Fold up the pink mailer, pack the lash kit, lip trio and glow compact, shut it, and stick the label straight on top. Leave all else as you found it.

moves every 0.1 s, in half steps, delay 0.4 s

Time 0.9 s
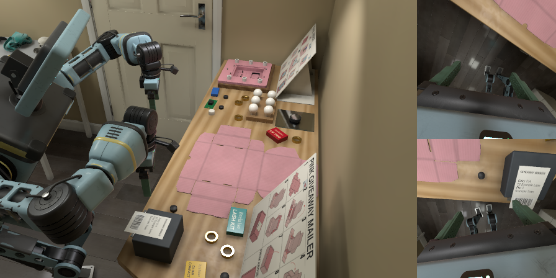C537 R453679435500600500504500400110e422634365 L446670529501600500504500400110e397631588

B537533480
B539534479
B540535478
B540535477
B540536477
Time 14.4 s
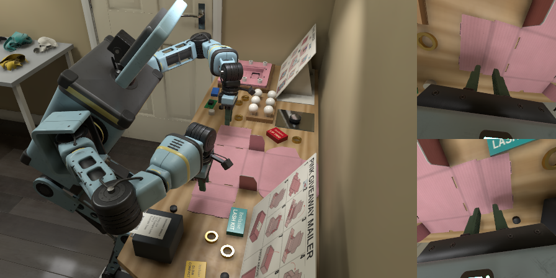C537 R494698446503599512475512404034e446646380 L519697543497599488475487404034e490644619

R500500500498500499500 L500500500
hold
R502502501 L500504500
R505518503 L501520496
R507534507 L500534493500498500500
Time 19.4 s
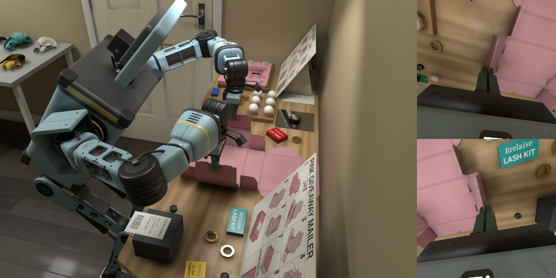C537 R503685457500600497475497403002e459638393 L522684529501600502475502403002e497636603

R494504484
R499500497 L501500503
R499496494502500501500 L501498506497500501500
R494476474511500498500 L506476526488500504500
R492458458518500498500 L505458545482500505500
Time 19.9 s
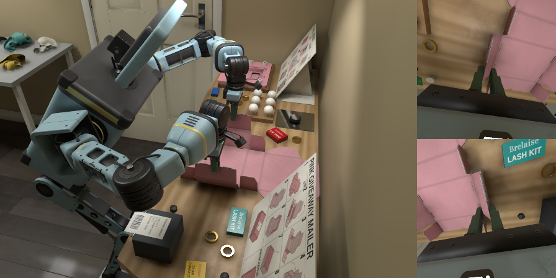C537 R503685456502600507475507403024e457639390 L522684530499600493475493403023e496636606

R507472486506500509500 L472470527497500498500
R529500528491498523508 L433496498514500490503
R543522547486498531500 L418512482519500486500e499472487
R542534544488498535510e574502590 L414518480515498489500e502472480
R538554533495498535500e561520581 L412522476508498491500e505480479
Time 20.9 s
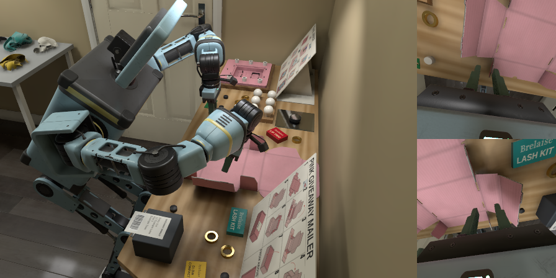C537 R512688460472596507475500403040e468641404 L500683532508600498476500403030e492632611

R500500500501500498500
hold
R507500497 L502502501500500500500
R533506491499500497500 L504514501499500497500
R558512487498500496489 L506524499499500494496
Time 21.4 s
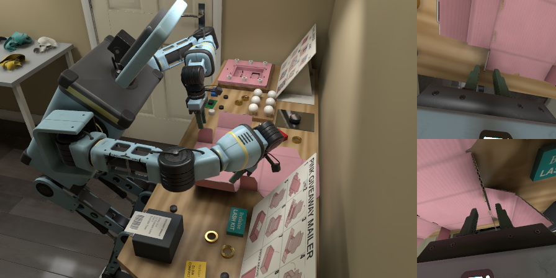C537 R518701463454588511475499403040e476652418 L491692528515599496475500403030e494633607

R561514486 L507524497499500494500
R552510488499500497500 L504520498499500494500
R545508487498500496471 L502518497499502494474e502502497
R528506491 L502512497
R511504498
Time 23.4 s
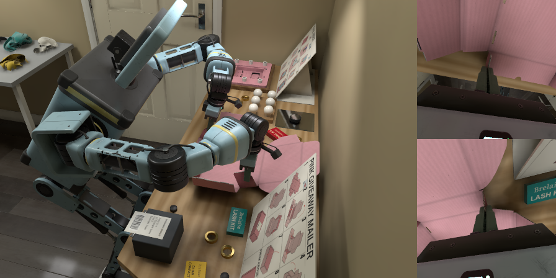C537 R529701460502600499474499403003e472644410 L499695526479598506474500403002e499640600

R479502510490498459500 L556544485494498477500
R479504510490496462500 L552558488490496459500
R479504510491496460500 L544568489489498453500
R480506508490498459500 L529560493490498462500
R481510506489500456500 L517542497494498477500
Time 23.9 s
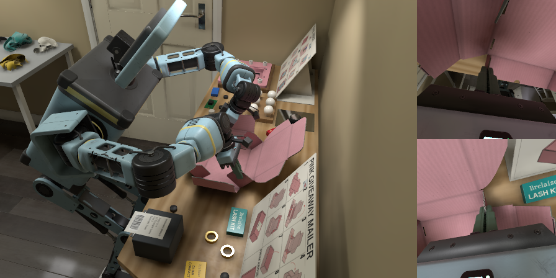C537 R524699461543589488474499404002e465639400 L509696523456589512473500404003e503644588

R484510506489500456500
R484512506488498458500 L500514500499500494500
R487512505490498466500e521520526
R493508503495500482500
hold
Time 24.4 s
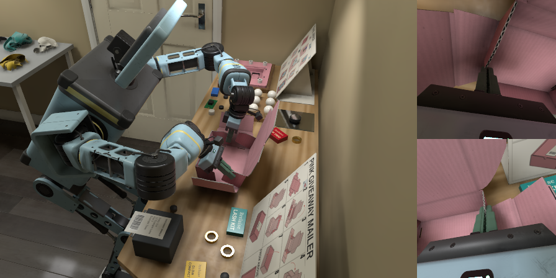C537 R518701462574564480474500403002e465641400 L517705521481598505475500403003e503645591

L499512502
hold
hold
L499508502
L499506502499500497518
hold
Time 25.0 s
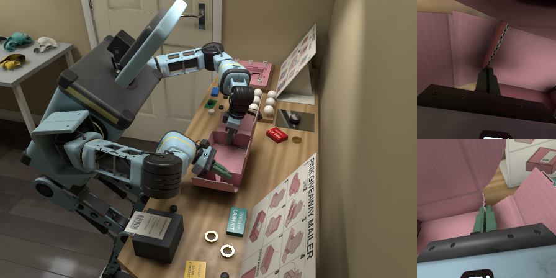C537 R516701463585549478475500403002e469645404 L517705521482598504475500403003e502645591

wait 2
L502480501496500492500
L502440504492498480500
Re505506506 L505416511486498471500e477450547
L509420518483498469503e470454557
L517438529482498470500
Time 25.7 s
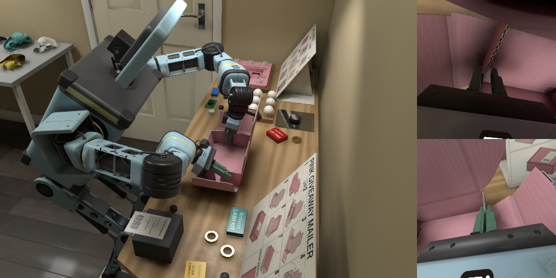C537 R516701463585548479475500403002e469645404 L517706521483598504475500403021e502646591

L525448534481498472500
L529456539479498474500
L530458545479496474500
L530468555478496480500
L534486570476498488500
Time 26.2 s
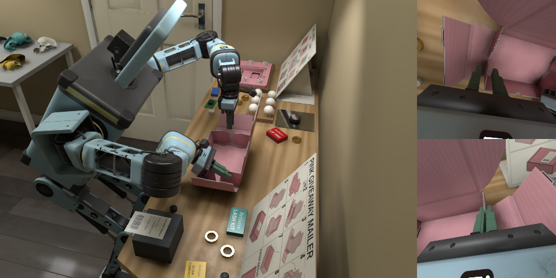C537 R516701463585548479475500403002e469644404 L519688525507599491475493403024e496636604

L537502584475498497500e437538580
L536512588476500503500e439536567
L528512573482500505500e451530549
L512508535e474510523
L504502508e494500505
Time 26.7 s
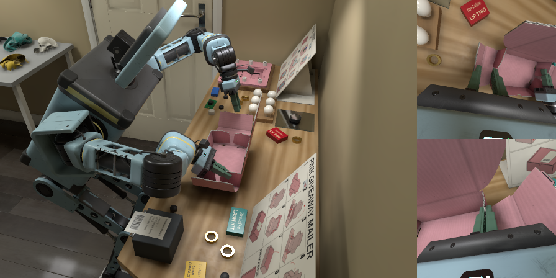C537 R516701463585548479475501403002e469644404 L528679539527592471475478406024e484640625

hold
hold
hold
L501522491499500497500
L501546484499500494510
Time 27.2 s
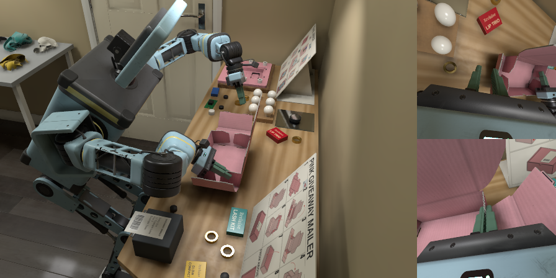C537 R516701463585548479475501403002e469644404 L533681553525588460476466409024e474645636

L499556484498500496500
L497550483496498495512
L490522459490496493500
L483496430482494490518
L479496418479494488500e519498484
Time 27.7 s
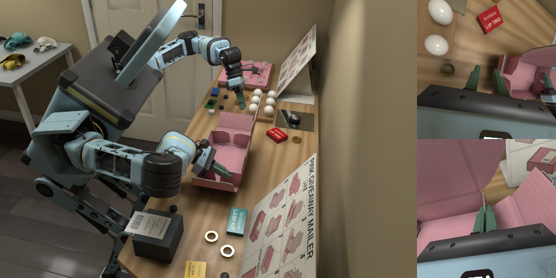C537 R516701463585549479475500403002e469644404 L534687551527587460475466409034e474647636

L478506416479492488518
L478514416484494489500
L478520419492496490500
L482530427508498491500
L486538439526498491485
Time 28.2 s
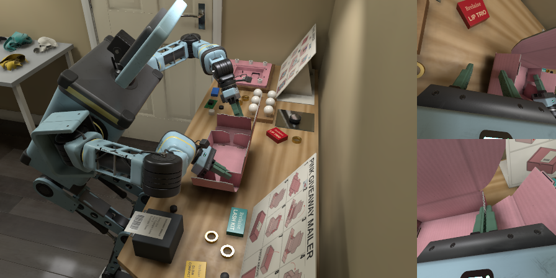C537 R516701463585549479475500403002e469644404 L530691536536579450476456413065e477650634

L491536457536500491500
L494526477537500489480e545474424
L499522494535500488500e532474440
L501524503535498485492
L503532509530498484500
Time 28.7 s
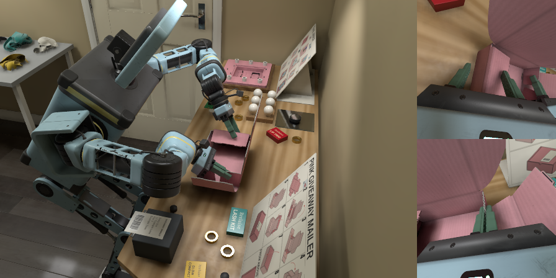C537 R516701463585549479475500403002e469644404 L525697517545577456475463410061e490651620

L505534511525500485490
L504524512516500491500
L504514515508498498490
L506508516508498498487
L507506517511500498500
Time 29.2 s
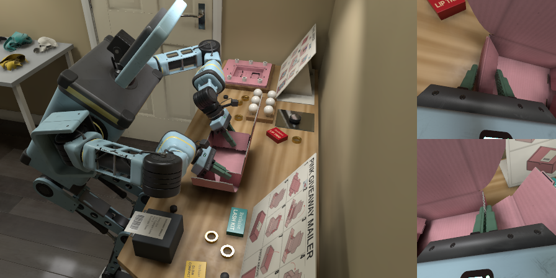C537 R516701463584549479475500403002e469644404 L524704516556580480473494404035e498647604

L505504513508500498490
L505502511506498499490
L504502508504498501491
L505502506503498499491
L504506505
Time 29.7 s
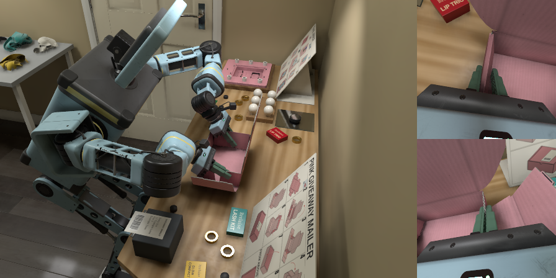C537 R516701464585549479476501403002e469644404 L525706518559579486473503404020e499647601

L504516505
L502526504
L502534504
R502506497 L502536504504498501490
L501536503504500501500
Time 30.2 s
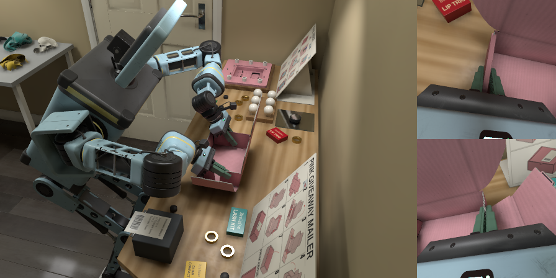C537 R516701464585549479476501403002e469644404 L525707519559579486473503404014e499647602

L502534501506502499496
hold
hold
hold
hold
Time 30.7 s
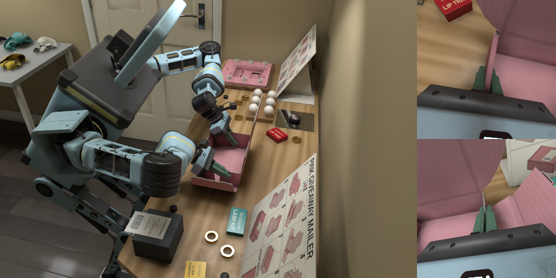C537 R516702464585549479476500403002e469644404 L525707519559579486474503404010e499648602

L500534500503500499500
hold
hold
R503506495496502495520 L503534499
R502502497497502498500 L503536499504500498510
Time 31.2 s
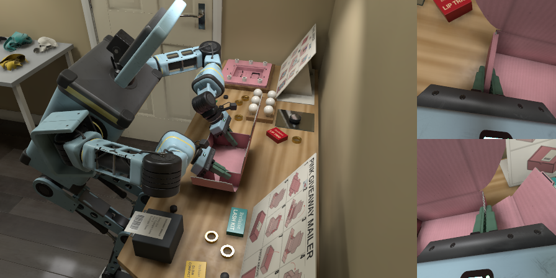C537 R516702464585549479476500403002e469644404 L525707519559579487474504404010e499648602

R496484499503502509500
R490462500510502524504
R489446495513502531500 L503530499
R488446489514500532500
R488456479516498533500 L504530501502500494491
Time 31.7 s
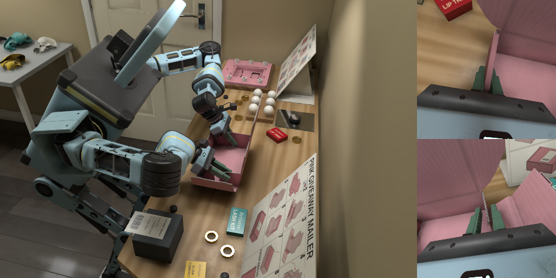C537 R515701464584550479475500403022e469644404 L525708519558580487474504404018e499648602

R485464473518496534500
R483466469519496533500 L504528501
R483470469519496533500 L504528501500498493500
R481472465520496531500
R481474457521496529500 L504526501
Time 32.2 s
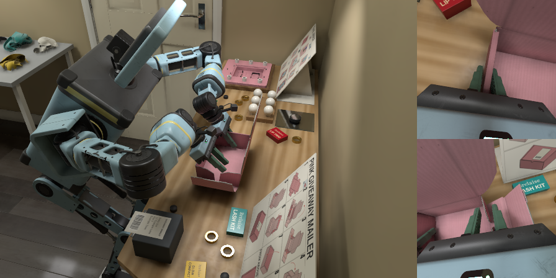C537 R511688461566574487475506403026e460635395 L525709519557581487473504404013e499648602

R483484437523496523500 L504516501
R483498415525498513500 L504506501500498493496
R486510405525500503500
R488514409521500498500e397542448 L504506501
R492510441512500496500e433520473
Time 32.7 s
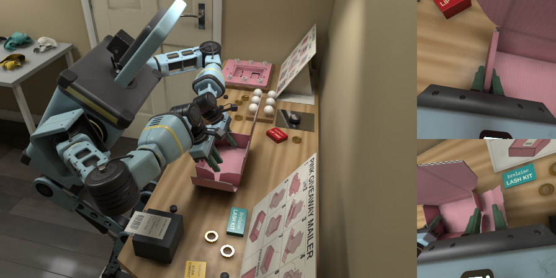C537 R505680451543590506476518405026e445634382 L525709519557581487473504404013e499648602

L504508501502500494497
hold
L504508501
hold
hold
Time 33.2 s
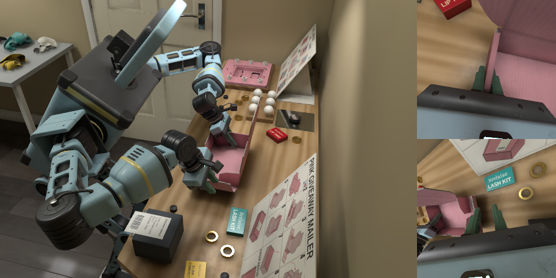C537 R501681430542588522476534409026e421644368 L525708519558581487473504404011e499648602

R498524510500502500500
R494546520501504498507
R497556518499504497500
R503552517499504494508
R512526542505504489500
R520498570510506482517
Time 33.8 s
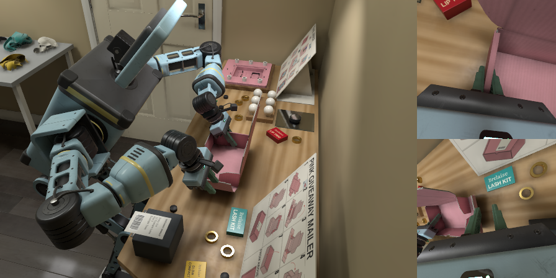C537 R501683432542588522475534409026e421644368 L525708519557581487473504404011e499648602

R523496582512508479500
R524506585513508477518e556502524
R522516581510506482500
R522520581502504487500
R522530574488502496500
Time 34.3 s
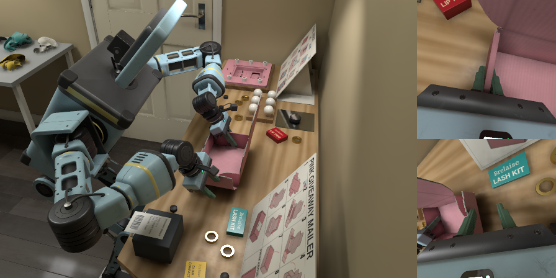C537 R503692442550584522474539412054e427648370 L525708519557581487473504404011e499648602

R520538562474502506485
R515536542466500510500
R508526523464500509483e564472566
R502522504464500507500
R499524497463500504490
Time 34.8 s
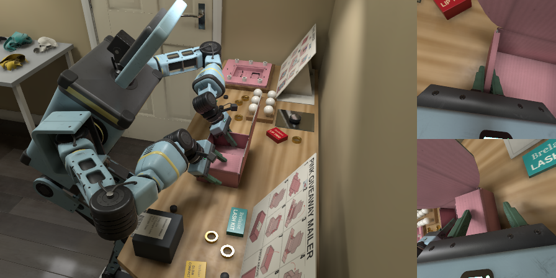C537 R509695464563575521476545414072e447649380 L525708519557581487473504404011e499648602

R500532493464502502492
R500538493471500499490
R499528487483500500490
R497510486494500501482
R496506485493500503500
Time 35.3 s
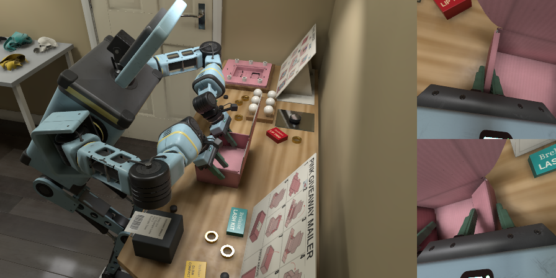C537 R511702469558581495473513405040e464644397 L525708519557581487473504404011e499648602

R497506483489502505500
R498502489
hold
R500500493497500501500
R500500493497500501490
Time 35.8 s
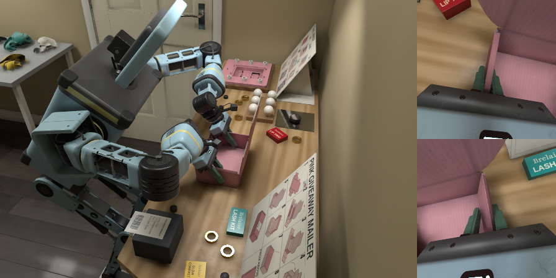C537 R510707467558580483473499404024e467644402 L525708519557581487473504404011e500648601

R502500494497502501490
R502502497497502501491
R502510497 L505516503
R501520498 L505524503502498494495
R501528498 L505530503
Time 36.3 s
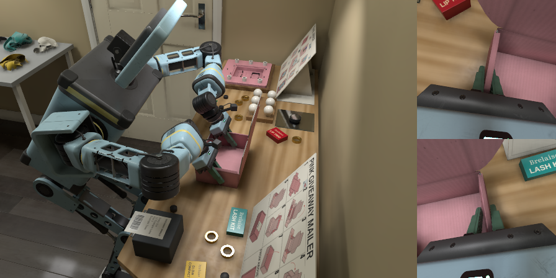C537 R510708466557580481473496404018e467644402 L525708519558581487473504404011e500648601

R502534501 L503536502
R502534501496500502490
hold
R503530502496500499497
hold
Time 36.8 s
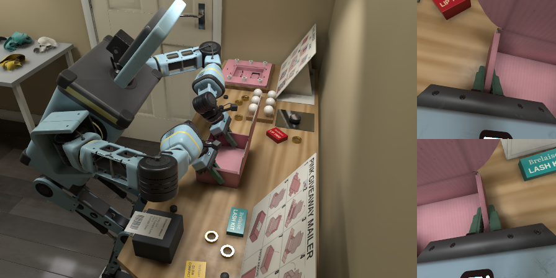C537 R510708465557580481473497404013e467645402 L525708519557581487473503404010e499649602

hold
hold
hold
hold
hold
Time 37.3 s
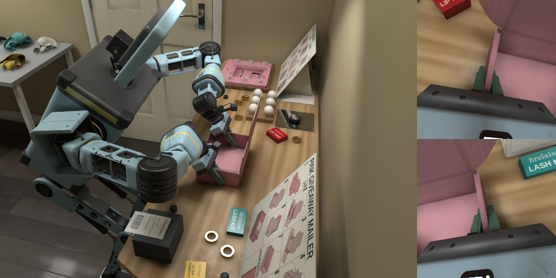C537 R510709465556580481472497404010e467645401 L525708519557581487473503404010e499649602

hold
hold
hold
R503532502
R503534502496500499510
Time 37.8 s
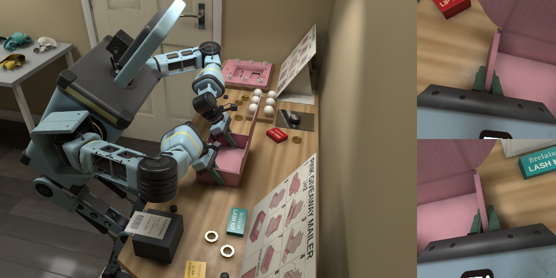C537 R510709465556580481472497404010e467645401 L525708519557581487473503404010e499649602

R503534502
hold
R506528502495500497500
R506528502
R506528502495502494491
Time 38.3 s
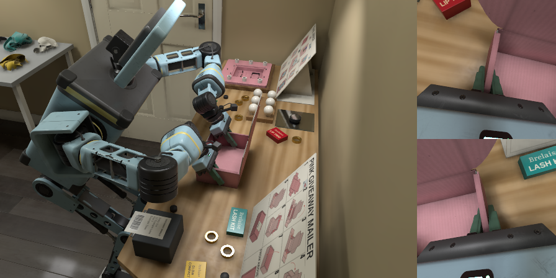C537 R510709465556581481472497404012e467645401 L525708519557581487473503404010e499649602

hold
hold
L505536503
hold
hold
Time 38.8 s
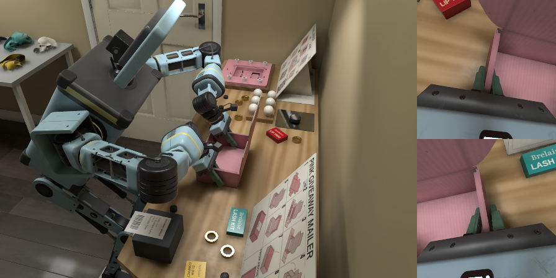C537 R509710465555582482473497404020e467646401 L525708519557581487473503404010e499649602

hold
hold
hold
R506520499
R505514496493502495488
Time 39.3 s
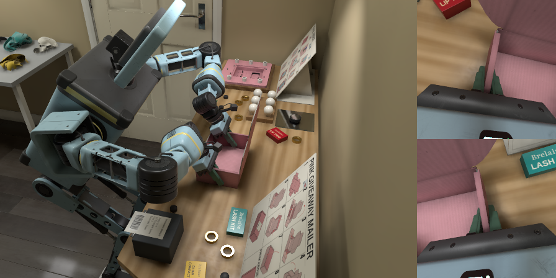C537 R509710465555582482473497404012e467646401 L525708519557581487473503404010e499649602

hold
hold
hold
hold
R506524499
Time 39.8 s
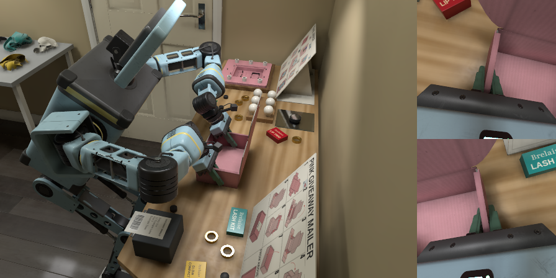C537 R509710465554582481473496404011e467645401 L525708519557581487473503404010e499649602

R506532499
R506534499
hold
hold
hold
hold
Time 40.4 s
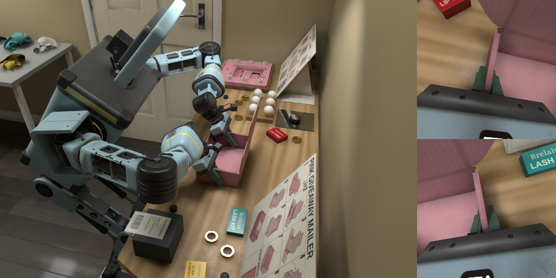C537 R509710465554582482473497404010e467646401 L525708519557581487473503404010e499649602

R506536499492500494510 L505536503503500495510
R506536499492500494506 L505536503503500495506
hold
R507532497493500493500 L505532503
L505532503501498491500
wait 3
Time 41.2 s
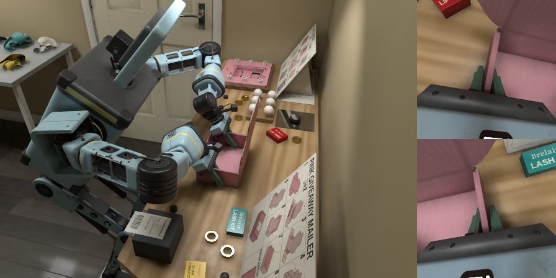C537 R509710465554583482473497404016e467646401 L525709519557581487473504404016e500649602

hold
R503502499499502497500 L502502501498500499500
R500468500503502502524 L500472500498500506522e495476511
R500432500507502505500 L500436500496500509500e489456512
R491414499508502513539 L494418501497502515538
R486422478509502518500 L496426512500498522500
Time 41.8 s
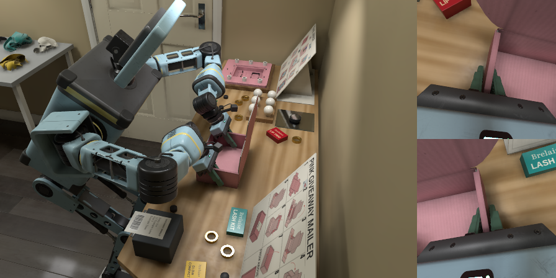C537 R509710465554582482474496404016e467646401 L525709519557581488473504404016e500649601

R483436451507498522526 L503442527504492529521
R479458422505498518500 L513462545504484529500
R476478405503498509515e421500424 L517480560502480528507
R476490398501496506500e413506425 L521492571502476528500
R483492398501496506514 L523494572503476527507
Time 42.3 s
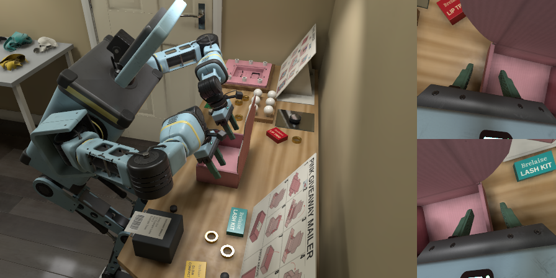C537 R507694463543589487472500404063e462637396 L524694521544589487473500404061e497639604

R518492408501496506500 L523494572503476527500
R553496420499494504505 L527496570502474526507e487502523
R579506438499494502500 L538498558501472523500e497498505
R586518453500496500500 L550498540501470520506
R564552471500496500500 L569500506501468513500
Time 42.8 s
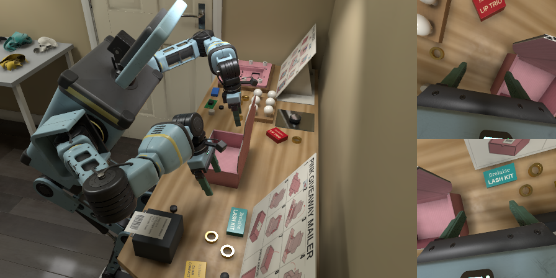C537 R501687439534594492475500403105e441638378 L528688536520598496491498400087e493638612

R532580486 L579502481501468506500
R512560494 L553500480502480501500
R503522499 L517500493501492498500
hold
L500502500
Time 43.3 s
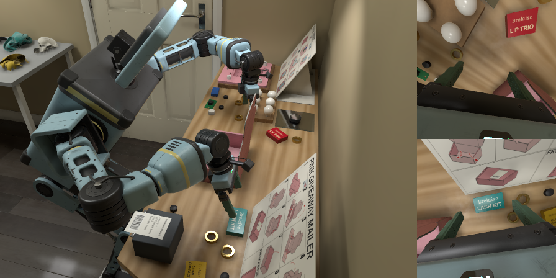C537 R519691423533594494480500402110e441642377 L541687549501600499519499402100e494639610

hold
hold
hold
R500502500 L501500498
hold
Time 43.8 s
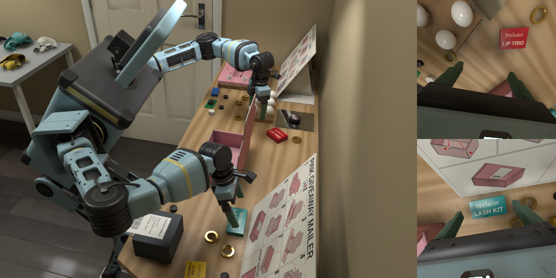C537 R520699423533594494481500402110e442646377 L547687546500600499528499404100e497639604

hold
R500500500 L498502499
hold
R503520499 L523500492500492500500
R504556498500504500500e506514502 L560500476500478500500
R504570498 L583504465500470500500
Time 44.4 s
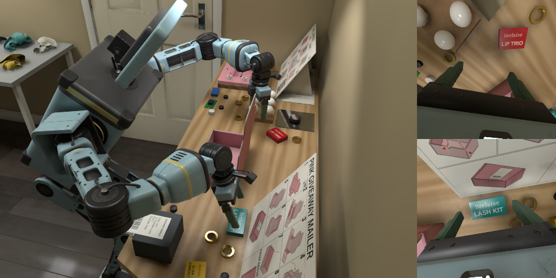C537 R520699422533594494481500402110e442646377 L548687546500600499528499404100e497639604

R504546498 L583508465501468498500
R500522500498500499483 L574516471501472498500
R499508502 L551550479501480498500
R500504500500500500500 L530578489501490498500
L511558498
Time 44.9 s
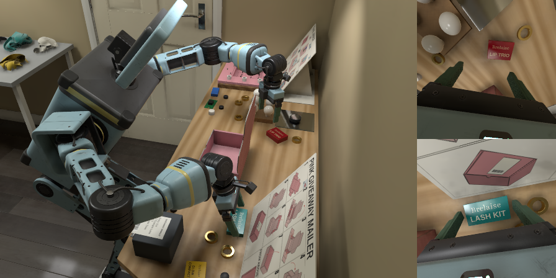C537 R521710422533594493479500402110e443649377 L560687540500600499543499410100e501640593

L503520499
R500502500500500500494
R500496500
R500458500
R500420500
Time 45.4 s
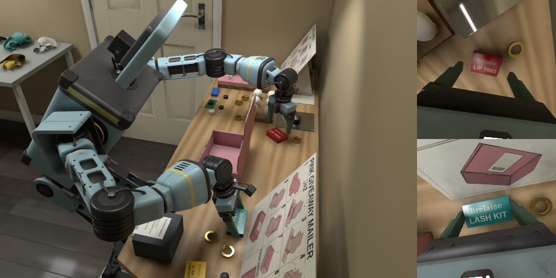C537 R521711422533594492479500402098e443650377 L570699536500600500554500416100e505647578

R499438502
R499478502
hold
hold
hold
